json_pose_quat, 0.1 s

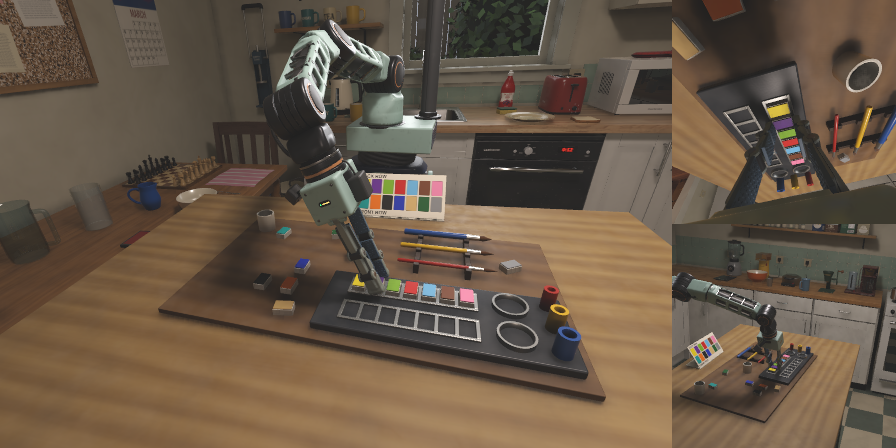R 714 131 57, -1 41 -91, -100 -2 -1, 31. Base. Camera 1168 230 383, -84 -30 -45, -32 95 -4
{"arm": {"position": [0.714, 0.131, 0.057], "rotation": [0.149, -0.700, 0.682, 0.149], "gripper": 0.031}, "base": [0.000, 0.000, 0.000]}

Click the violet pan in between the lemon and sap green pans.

{"arm": {"position": [0.714, 0.131, 0.033], "rotation": [0.144, -0.701, 0.683, 0.149], "gripper": 0.002}}
